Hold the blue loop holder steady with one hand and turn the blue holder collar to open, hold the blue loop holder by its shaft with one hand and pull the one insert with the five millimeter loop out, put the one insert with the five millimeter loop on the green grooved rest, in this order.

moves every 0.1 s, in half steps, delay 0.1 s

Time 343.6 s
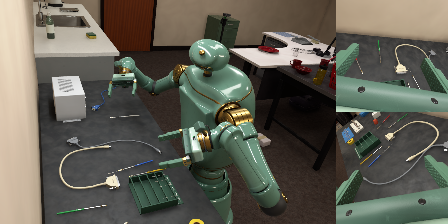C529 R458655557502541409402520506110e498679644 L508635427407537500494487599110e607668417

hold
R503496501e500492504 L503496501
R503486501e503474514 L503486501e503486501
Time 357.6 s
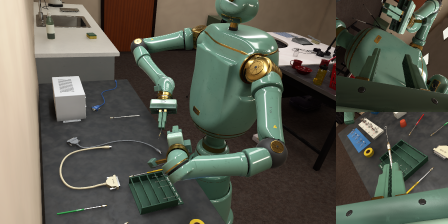C529 R509651489502547412401515506002e473599596 L523636457502513599471405513034e592620419

R540456510492464498500 L499504514498502508494
R535460510495468498500 L498506513498502508500
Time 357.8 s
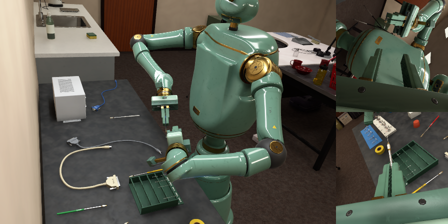C529 R513646490514545412402516493002e472595597 L523636459503514599474404515028e592620419

R524472507496476497500 L498504508499500507500
R513486502
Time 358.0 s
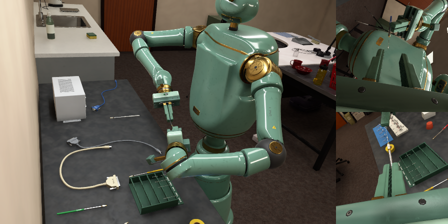C529 R516642491523543413403516482002e472591597 L522637460503515599477404515028e591621419

L501500502
hold
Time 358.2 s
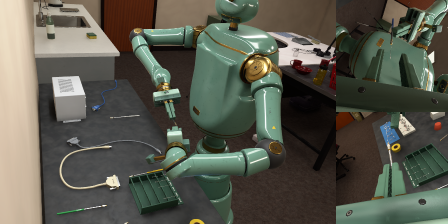C529 R517641491526542413404517479002e472591597 L522637460503515599478404515028e592621419

hold
hold
L506498511495504519500
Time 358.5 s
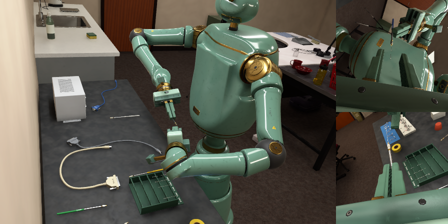C529 R517641491526542413404517479002e472591597 L522637460502515599478404515028e592621419

L513498523491508537500
L513500532488510548500
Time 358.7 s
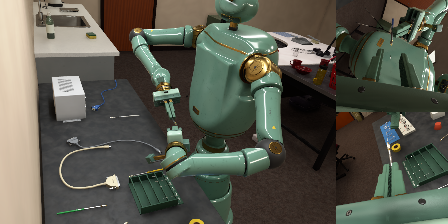C529 R517641491526542413404517479002e472591597 L523637462503517598487402517028e593620419

L509502536488510552496
L500504541489512554500
